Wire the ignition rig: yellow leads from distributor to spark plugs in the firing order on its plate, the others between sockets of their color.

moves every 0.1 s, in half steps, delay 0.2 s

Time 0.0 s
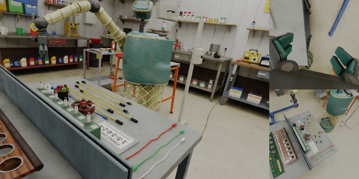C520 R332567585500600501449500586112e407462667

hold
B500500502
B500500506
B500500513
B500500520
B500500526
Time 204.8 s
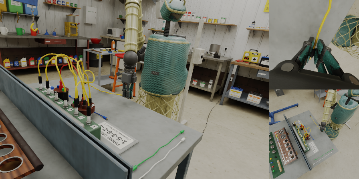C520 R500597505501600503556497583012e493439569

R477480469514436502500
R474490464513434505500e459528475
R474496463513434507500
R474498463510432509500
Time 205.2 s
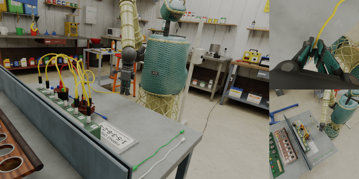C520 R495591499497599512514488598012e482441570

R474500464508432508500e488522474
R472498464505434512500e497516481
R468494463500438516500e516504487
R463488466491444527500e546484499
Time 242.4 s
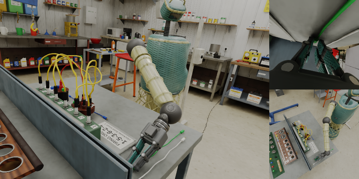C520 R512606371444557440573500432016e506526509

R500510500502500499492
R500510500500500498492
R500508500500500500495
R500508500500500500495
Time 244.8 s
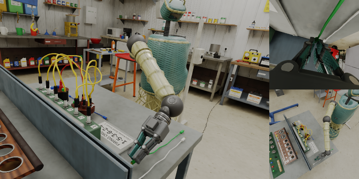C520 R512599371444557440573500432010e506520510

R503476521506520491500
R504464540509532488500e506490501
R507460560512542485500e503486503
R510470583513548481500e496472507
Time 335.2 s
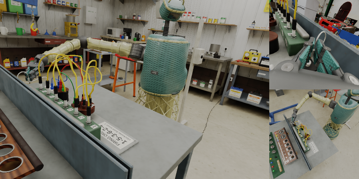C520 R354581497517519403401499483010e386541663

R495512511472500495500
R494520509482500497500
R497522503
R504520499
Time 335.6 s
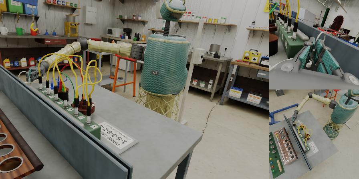C520 R354583500517500401401499483010e386546663

R507516498
R507508498
hold
hold
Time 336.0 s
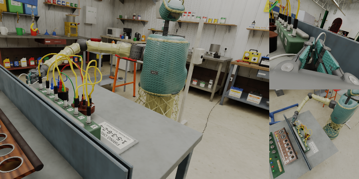C520 R353587500517498401401499483010e386548662

R505508497
R505506495
R506504491
R507506489
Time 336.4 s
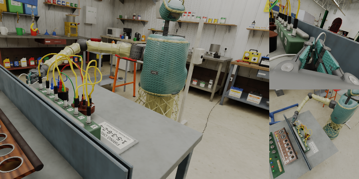C520 R353587500517498401401498483010e386548662

hold
R502502500
R501502504
R500504508
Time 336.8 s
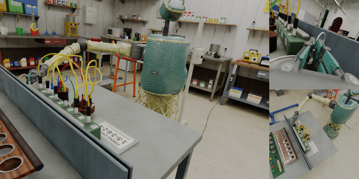C520 R354587499517499401401499483010e386548662

R499504510
R498504510
R498506510
R497506512
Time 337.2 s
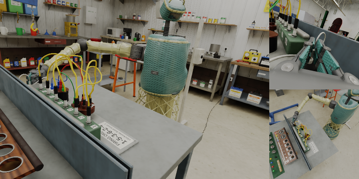C520 R354587500517498402401498483010e386548662

hold
hold
hold
R498508508
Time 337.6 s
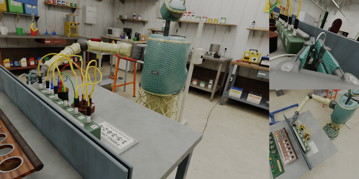C520 R354587500517496402402499483010e386548662

R500514502
R500520498
R498526500
R498530500508500500500
R498532500
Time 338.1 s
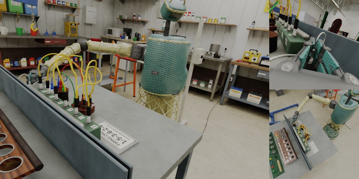C520 R354587500517496402401498483010e386548661

R498534500
R500536500
R500520500
R500526500
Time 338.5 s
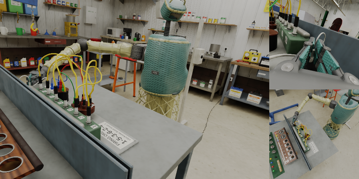C520 R354589499517498402402499483010e385548661

hold
R500528500
hold
hold
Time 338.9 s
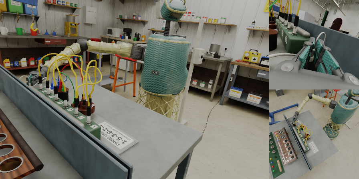C520 R354590499517497402401499483010e385549660

R500514500
R500504500
R500502500
R500502500
hold
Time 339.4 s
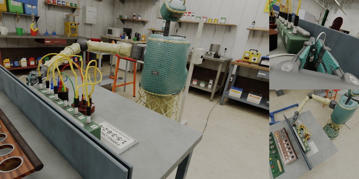C520 R354589499517499402402499483010e385548661

hold
R500500500
R500498500
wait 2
R500498500501500502510
R500498500501500502508
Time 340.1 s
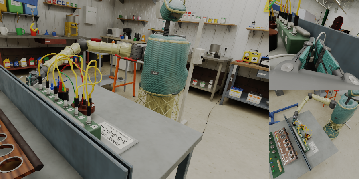C520 R354589499518500402402499482010e385548661

hold
R502498500
hold
hold
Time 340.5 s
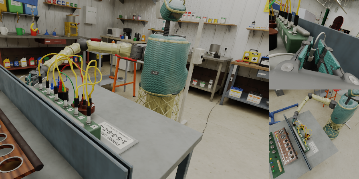C520 R353589499518500402402499482018e385548661

hold
hold
hold
R507496498
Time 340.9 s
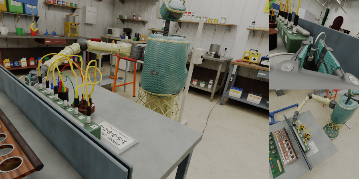C520 R353589499517500402402499483018e386548661

R509496496
R507496496
hold
hold
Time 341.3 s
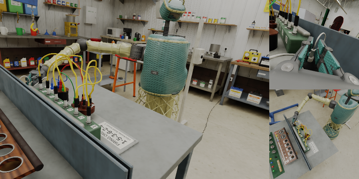C520 R354589499517500402402499483018e386548661

hold
R500498508
R499496518
R496492530
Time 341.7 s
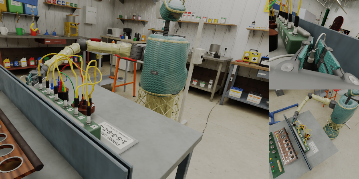C520 R354589499518501402402499482018e385548661

R493488542500500500503
R490482555500500500503
R489476567500500500504
R489466574
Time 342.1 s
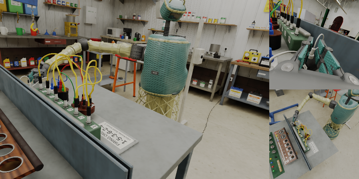C520 R353587506517501401402499483021e387548667

R493460577500500500506
R503452575502500500500
R514444574506502501510
R530438568512502501500
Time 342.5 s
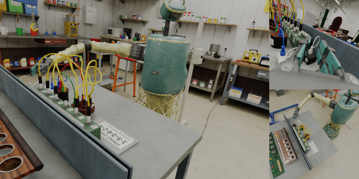C520 R351580523517501401401499483028e392551683

R546436563518502503512e538506576
R556442554524500504500e535486567
R560448546528500505500
R567456538534500505513
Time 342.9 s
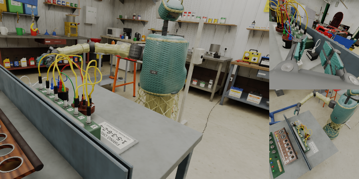C520 R356567538514511402401500486051e400554701

R570460532540500506500
R574468527544500507515
R571474520548500506500
R564480514548498506511
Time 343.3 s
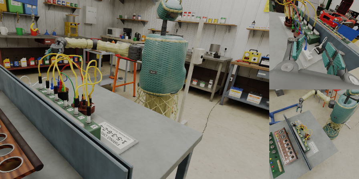C520 R369558547512536407401499487068e406547711

R553488509544498505500
R542494507534498503503
R526498504525500500500
R509502506515500500500
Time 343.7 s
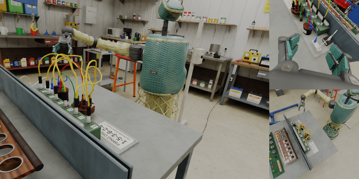C520 R383553550509564424401499487090e405543709

R497506505506498500500
hold
hold
hold
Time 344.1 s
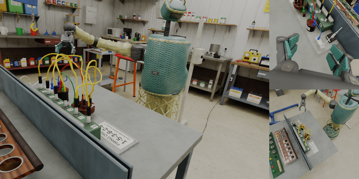C520 R386553551509571430401499487091e403543706

hold
hold
R512496495
R512496493
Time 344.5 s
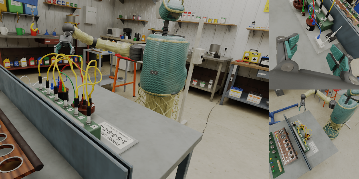C520 R384553552509571430401500487091e403543705

R510496494
hold
hold
hold
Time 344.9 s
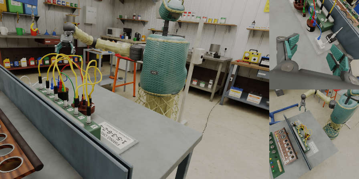C520 R386552550509571430401500487091e402543704

hold
R495504503
hold
hold
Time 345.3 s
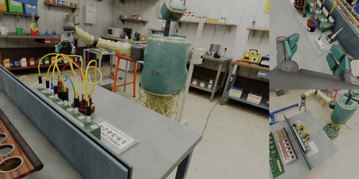C520 R386552550509571430401500487091e403543705

hold
hold
hold
hold
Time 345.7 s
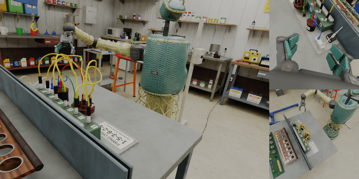C520 R385553551509571430401500487091e403543705

hold
hold
hold
hold
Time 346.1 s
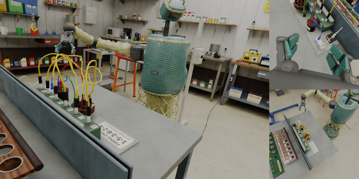C520 R386553551509571430401500487091e403543705

hold
hold
hold
hold
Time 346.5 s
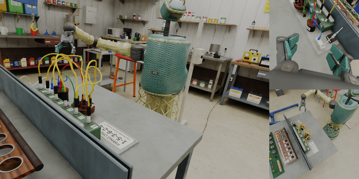C520 R386553550509571430401500487091e403543705

done
